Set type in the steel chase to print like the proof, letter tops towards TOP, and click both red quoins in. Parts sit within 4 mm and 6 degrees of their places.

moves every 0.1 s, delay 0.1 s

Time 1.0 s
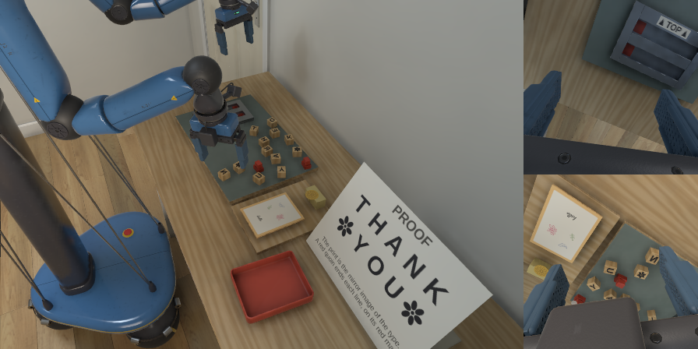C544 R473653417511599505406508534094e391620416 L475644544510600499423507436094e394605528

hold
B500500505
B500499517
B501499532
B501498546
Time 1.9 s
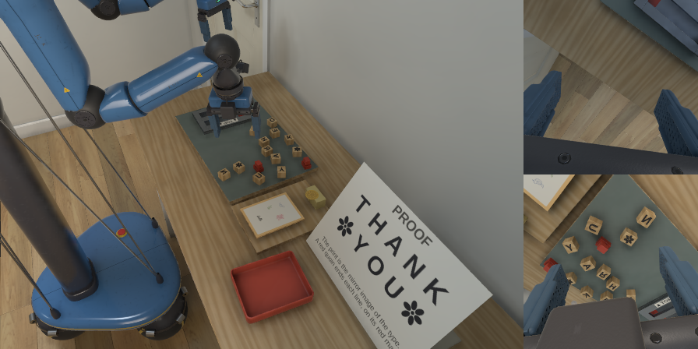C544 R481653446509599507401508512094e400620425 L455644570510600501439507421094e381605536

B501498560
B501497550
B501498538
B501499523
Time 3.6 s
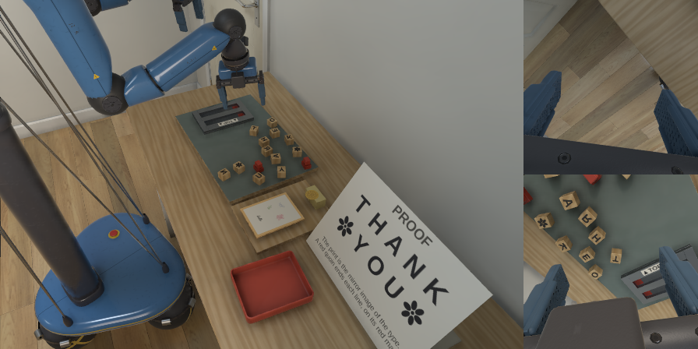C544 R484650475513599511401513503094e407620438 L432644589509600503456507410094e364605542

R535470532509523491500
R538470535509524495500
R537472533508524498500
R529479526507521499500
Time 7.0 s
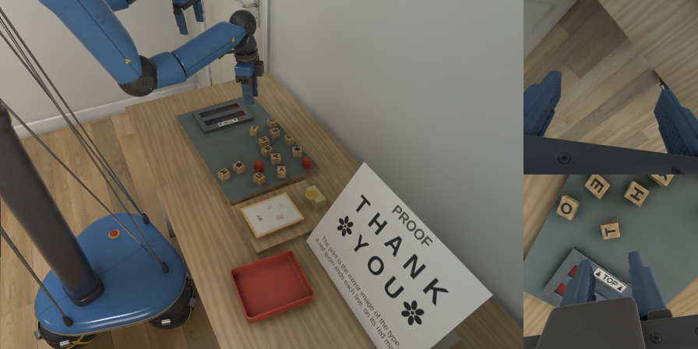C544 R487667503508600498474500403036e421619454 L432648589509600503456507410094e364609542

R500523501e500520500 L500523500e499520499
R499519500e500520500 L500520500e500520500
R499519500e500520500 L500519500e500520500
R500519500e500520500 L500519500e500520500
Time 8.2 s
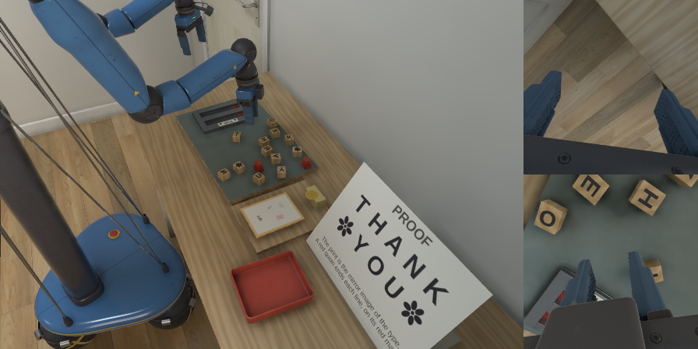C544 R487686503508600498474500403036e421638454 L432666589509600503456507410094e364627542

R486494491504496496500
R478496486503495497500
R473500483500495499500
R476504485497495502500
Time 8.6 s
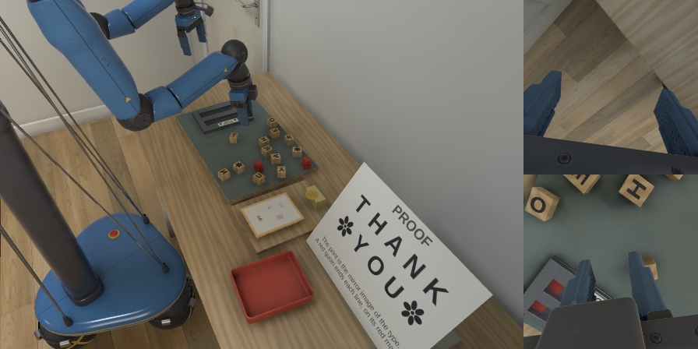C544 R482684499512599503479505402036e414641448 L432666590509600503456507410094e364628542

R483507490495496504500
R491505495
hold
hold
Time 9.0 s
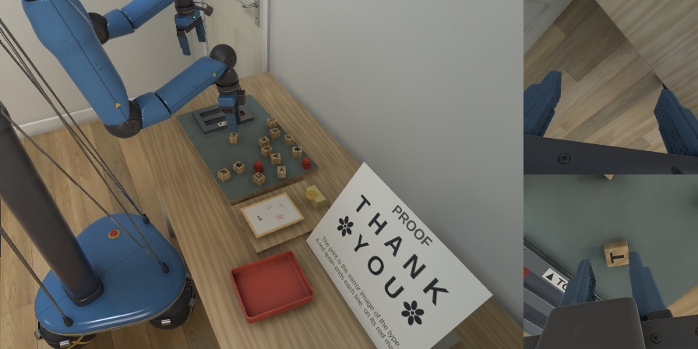C544 R474686495509600499484500401036e409642444 L432666589509600503456507410094e364627542

hold
R496509497500501500500
R493517494
R495519496
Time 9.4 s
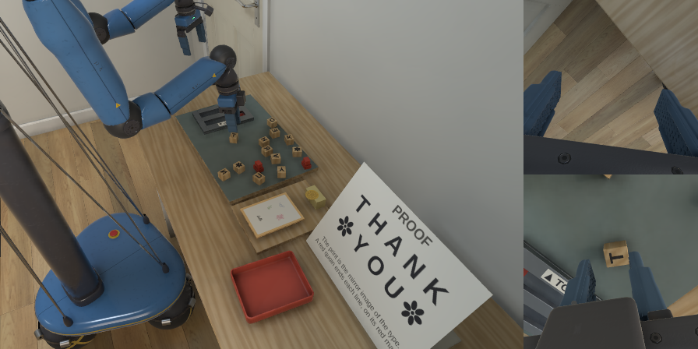C544 R473688494509600498484500401036e408642444 L432666589509600503456507410094e364627542

R499517499
R500513500
R500510500
hold
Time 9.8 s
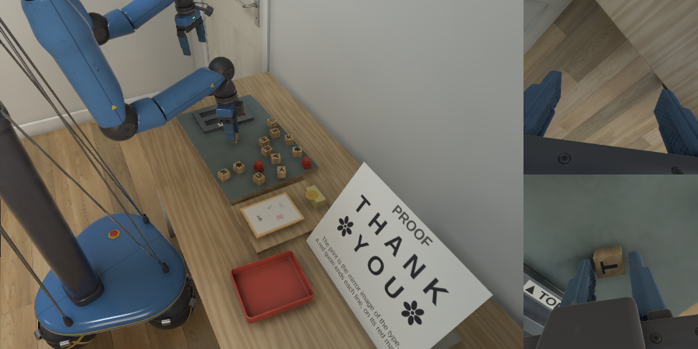C544 R472695493509600498483500401036e406642442 L432666589509600503456507410094e364628542

R500501500
hold
hold
R500499500500500500464
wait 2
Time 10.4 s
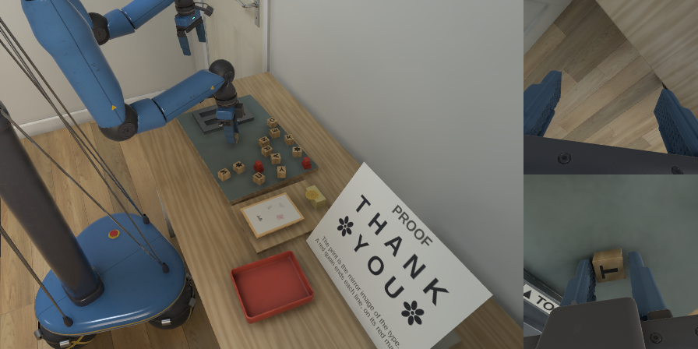C544 R472697493509600498483500401036e406642442 L432666589509600503456507410094e364628542

hold
hold
hold
R500498500
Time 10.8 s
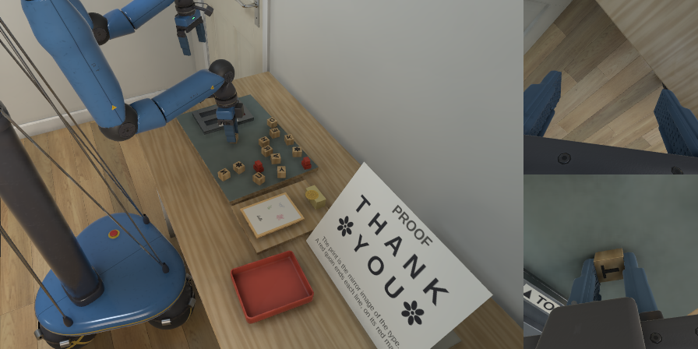C544 R472697493509600498483500401027e406642442 L432666589509600503456507410094e364628542

R500485500
R500472500500497500500
R498475502499481500500
R496484504499463500500
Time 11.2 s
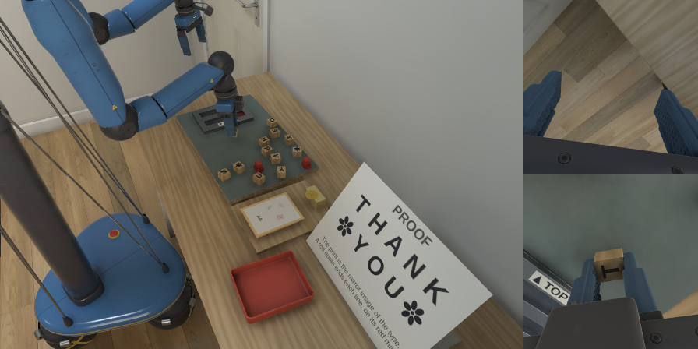C544 R472689493509600499490500401027e406642442 L432666589509600503456507410094e364628542

R494490506499455499500
R492492507500453498500
R492493508500453497500
R491495509500454496500
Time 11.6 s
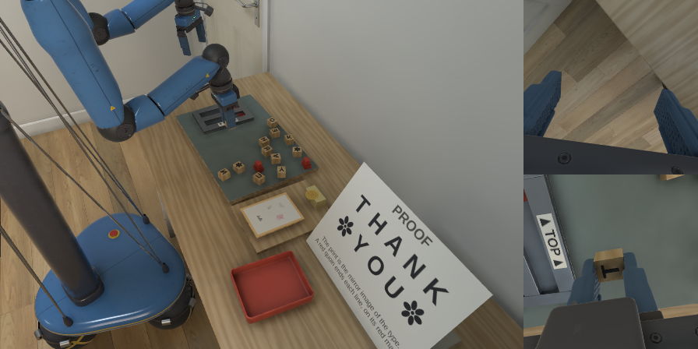C544 R469684496510599505555498417027e405643441 L432666589509600503456507410094e364628542

R490496510500454496500
R490496511499454495500
R489497511498454495500
R489498511498454495500
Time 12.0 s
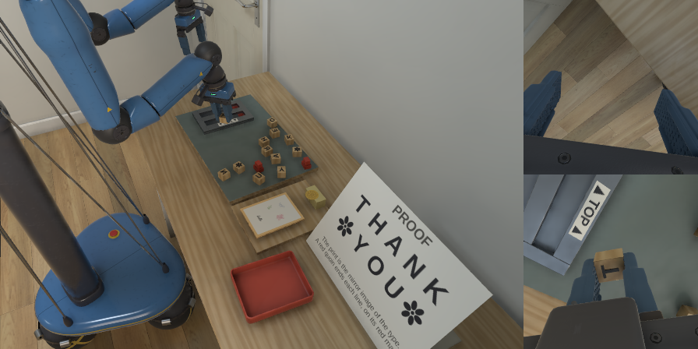C544 R465683501512599511596492473027e403643440 L432666589509600503456507410094e364628542

R489499511497454495500
R490499511496454496500
R490499511496453498500
R490500511496453499500
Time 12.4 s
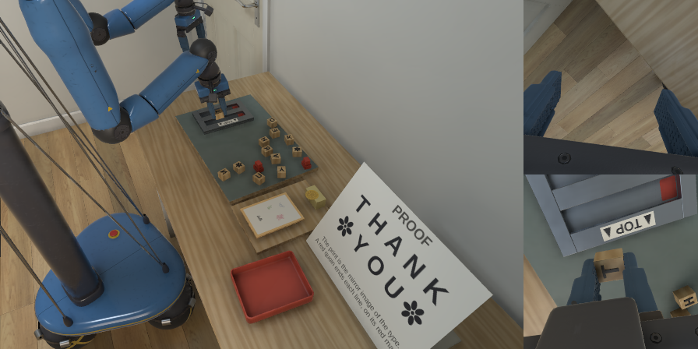C544 R460682506509599514589486543027e402643440 L432666589509600503456507410094e364628542

R490500511497454500500
R490501510497454501500 L500500500
R490502509498454502500
R491502509499454502500
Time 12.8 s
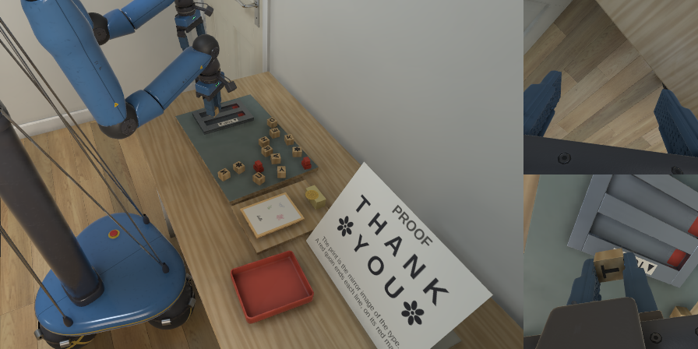C544 R455683511499599511539490592027e405642444 L432666589509600503456507410094e364628542

R492503508500453503500
R494504507501455503500
R496504504502464502500
R498503502503474500500
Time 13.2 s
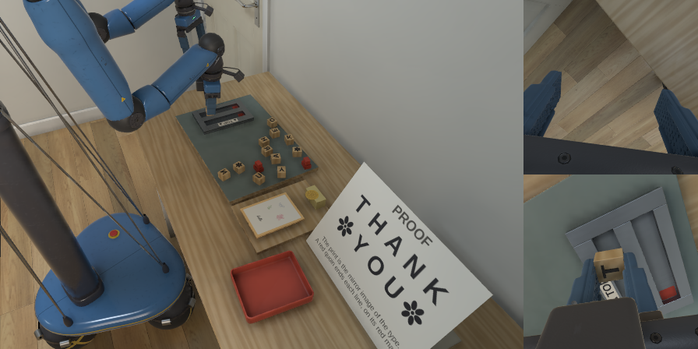C544 R452684514488599507472490596027e409641449 L432666590509600503456507410094e364628542

R499502500502486500500
hold
hold
hold
R499506500
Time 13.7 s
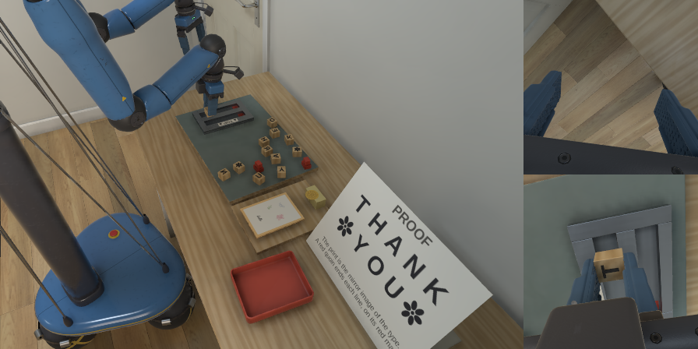C544 R452685514486599507456488589027e409641450 L432666589509600503456507410094e364627542

R499513499
R499514499
R499512499
R499510499
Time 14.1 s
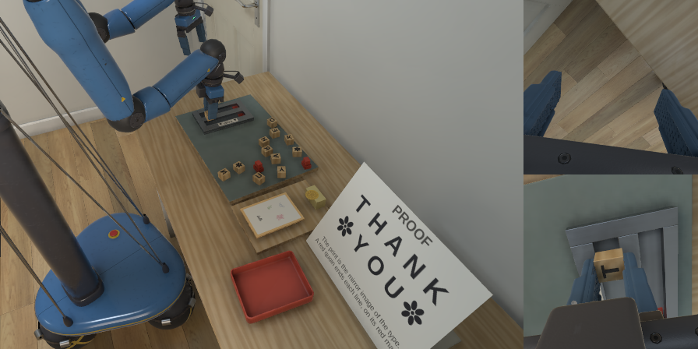C544 R452689514486599507456488589027e409641449 L432666590509600503456507410094e364628542

R500508500
R500505499
R500502498499500500500
R500502499496500498500
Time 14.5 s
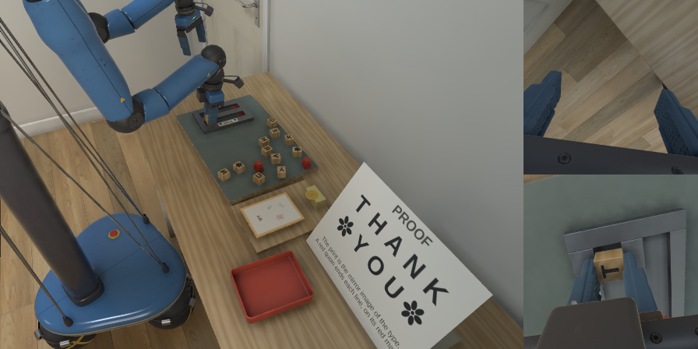C544 R451693514486599507456488589027e408641448 L432666590509600503456507410094e364628542

R499503500493500496500
R498504500493500496500
R498504500494500498500
R498502499497500499500
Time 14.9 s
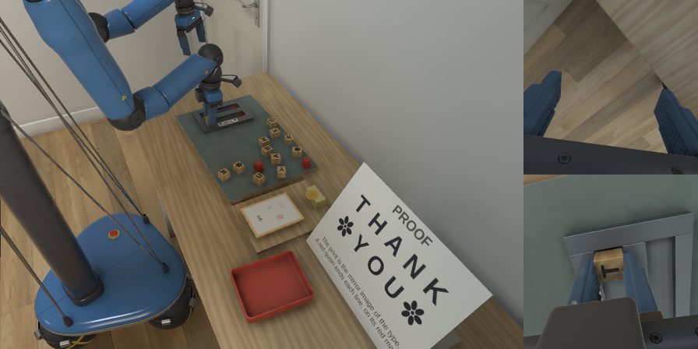C544 R451695514491600498456497590027e409641451 L432666590509600503456507410094e364628542

hold
hold
hold
R500500500500500500510
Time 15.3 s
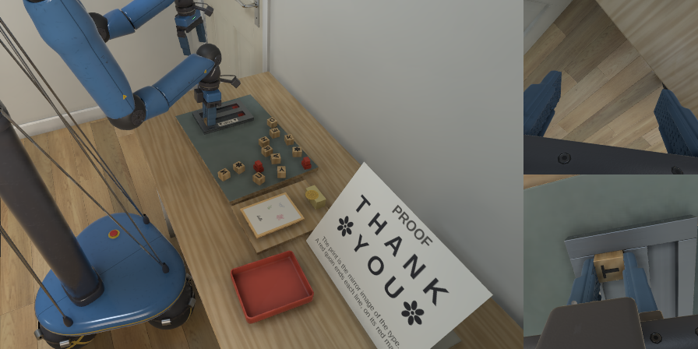C544 R450695513492600496456500590027e409641451 L432666589509600503456507410094e364628542

hold
hold
hold
hold
hold
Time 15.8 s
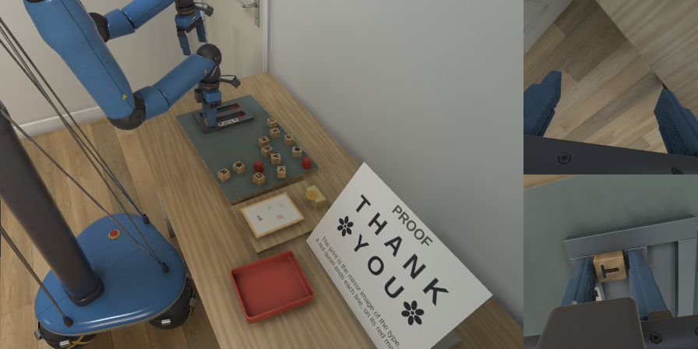C544 R451695513492600496456500590037e409641451 L432666589509600503456507410094e364628542

R499493500
R499481500
R506475497503508497500
R518477490507523493500
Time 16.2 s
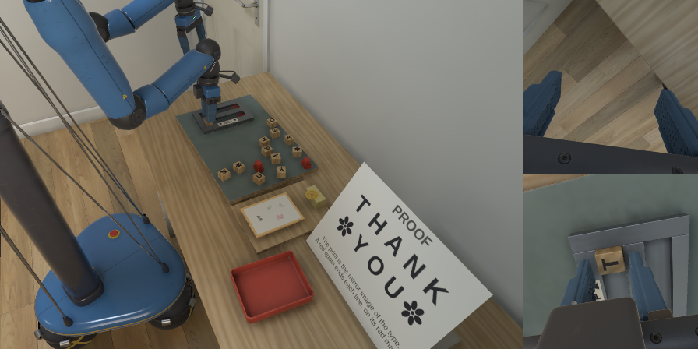C544 R451690513492600497457500590037e409641451 L432666590509600503456507410094e364628542

R529482483510532490500
R537488479512534489500
R542493477511534491500
R545496476508533495500
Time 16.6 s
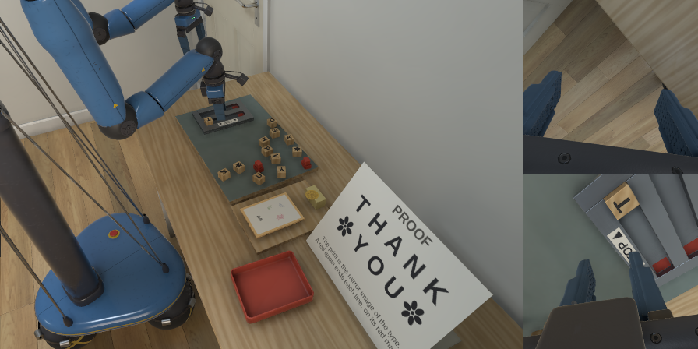C544 R465683505509599512503487599037e405642443 L432666589509600503456507410094e364628542

R545499476504531501500
R544501477501531506500
R543503478499531511500
R541505478497532515500
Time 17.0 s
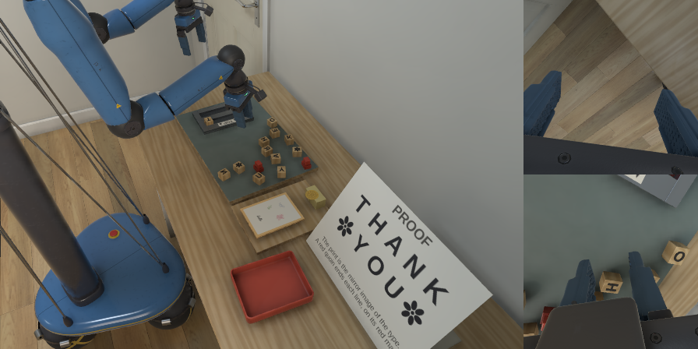C544 R484683495511599512550484585037e411642444 L432666590509600503456507410094e364628542

R533506482497529515500
R520506489498523511500
R509505495498515505500
R502502498499506501500
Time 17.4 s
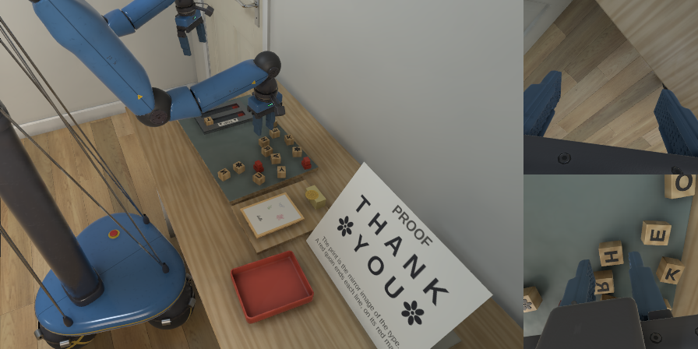C544 R497686488495600507581499558037e427636449 L433666589509600503456507410094e364628542

R499500500500501500500
R499499500
hold
R500507501
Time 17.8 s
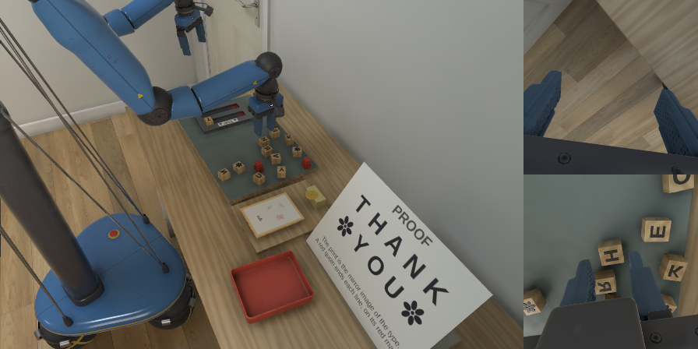C544 R497686488495600507583500556037e428636449 L432666589509600503456507410094e364628542

R498520502
R498525502
R499520501500501500500
R500512500
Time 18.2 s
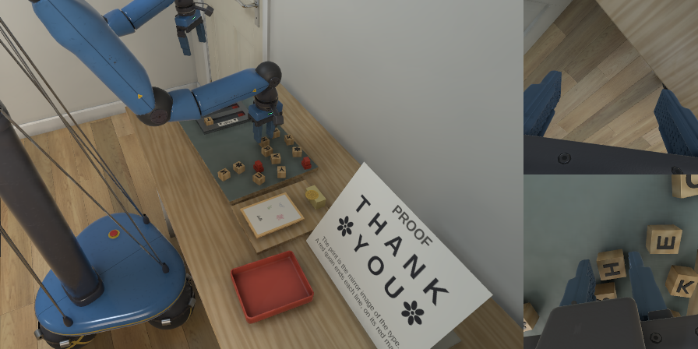C544 R497694489495600507583500556037e428636449 L432666589509600503456507410094e364628542

hold
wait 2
R499500500
hold
hold
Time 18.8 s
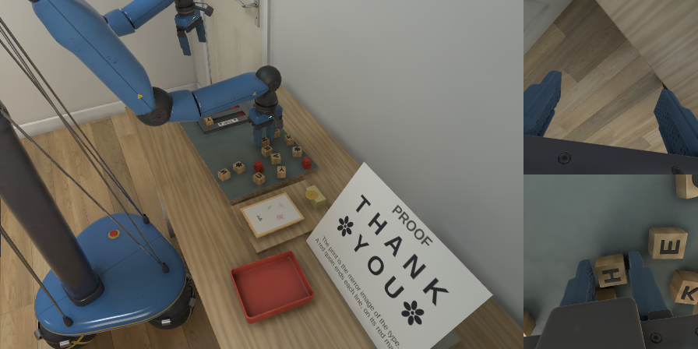C544 R496696489495600507583500555037e428636449 L432666589509600503456507410094e364627542

R499499500
hold
hold
R500500500
R500500500500500500463
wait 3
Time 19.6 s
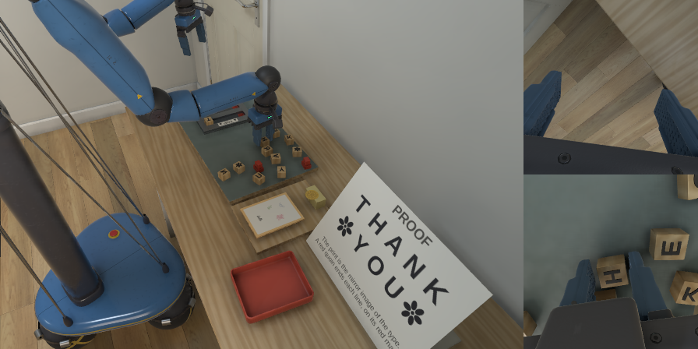C544 R496696489495600507583500555031e428636449 L432666589509600503456507410094e364628542

hold
hold
R500497500
R500484500
R498471501500502499500
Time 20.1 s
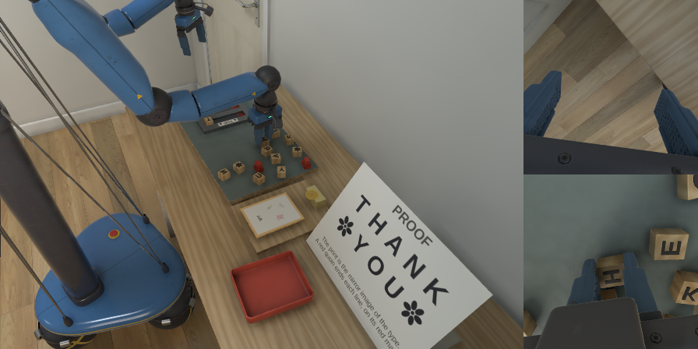C544 R496696489495600507583500555027e428636449 L432666589509600503456507410094e364628542

R490471507502517496500
R481477513504532493500
R472484519507539492500
R466491524510540493500
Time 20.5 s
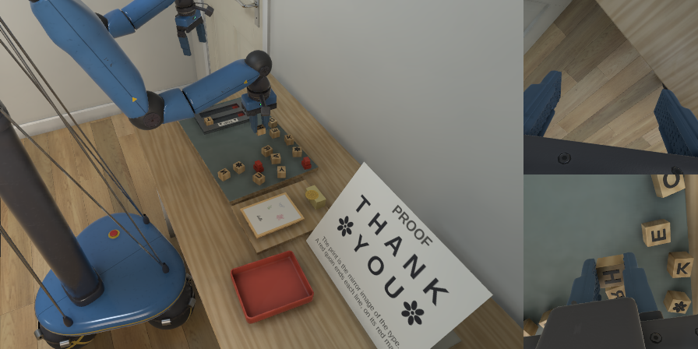C544 R492684492504599510594493533027e421639447 L432666589509600503456507410094e364628542

R462496526511540498500
R460499527510540504500
R461502528508539509500
R462505528506539514500
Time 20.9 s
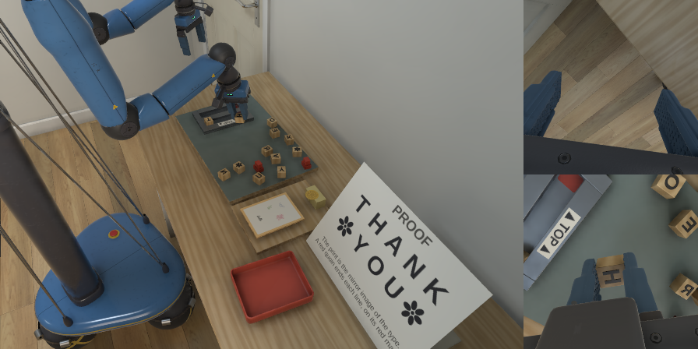C544 R476682503517597518595489470027e407642442 L432666589509600503456507410094e364627542

R464508525503539516500
R469509522501537515500
R479510515500531512500
R488509508500522508500
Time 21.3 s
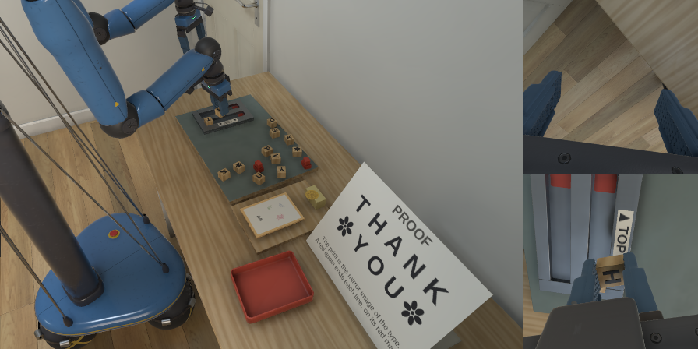C544 R460685515506599516562509422027e406642445 L432666590509600503456507410094e364627542

R495505503500512504500
hold
hold
hold
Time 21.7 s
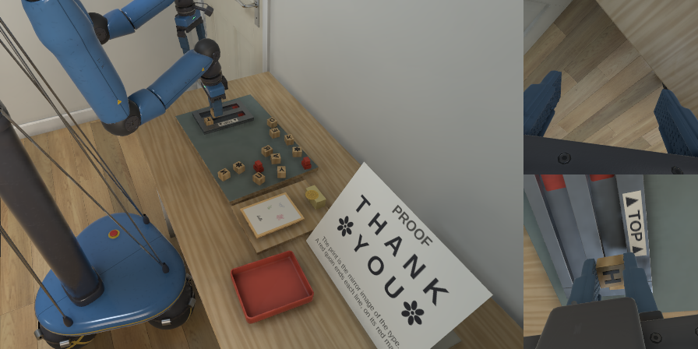C544 R457687517502599515544512411027e406642446 L432666589509600503456507410094e364628542

hold
hold
R501499500
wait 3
R499507499501500498500
